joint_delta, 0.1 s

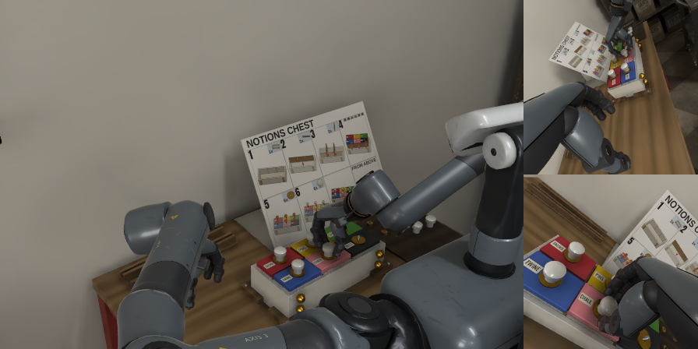R joints 95 73 -105 138 44 -62 97, 503 -96 117, 0 -1 -100, 100 7 0, 28, tips 16 24 123, 26 69 125, 6 69 125, -13 42 58. L joints 90 116 -83 136 125 -50 -28, 438 260 209, 1 0 -100, -52 85 0, 66, tips 17 -6 124, 27 -88 125, 6 -88 125, -13 -40 67. Torso joints 590. Base. Camera -333 623 936, 73 -47 -50, -54 -84 0

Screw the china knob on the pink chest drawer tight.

R501564482486533702226501t501500500i500500500m500500500r500498506 L500500500499500500500501t500500500i500499500r500500500 B500500500
